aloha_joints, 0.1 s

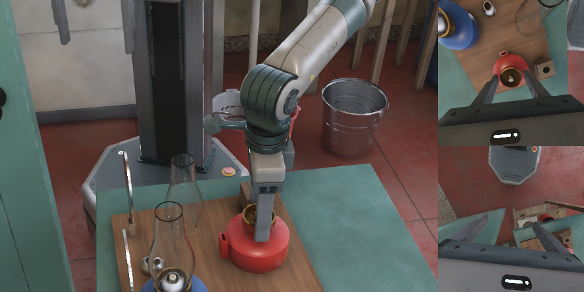R joints 99 12 -80 112 -78 98 -79, 461 35 1036, 0 0 -100, 0 100 0, 128. L joints 99 45 -113 71 101 -77 130, 710 425 881, 0 0 -100, -96 -28 0, 72. Torso joints 659. Camera 1416 516 1604, -76 -18 -63, -24 97 2
[1.729, 0.792, -1.966, 1.239, 1.771, -1.343, 2.261, 0.56, 1.725, 0.213, -1.398, 1.952, -1.354, 1.704, -1.375, 1.00, 0.659]

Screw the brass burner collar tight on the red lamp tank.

[1.757, 0.787, -2.016, 1.248, 1.795, -1.314, 2.787, 0.56, 1.726, 0.213, -1.397, 1.952, -1.353, 1.704, -1.375, 1.00, 0.658]
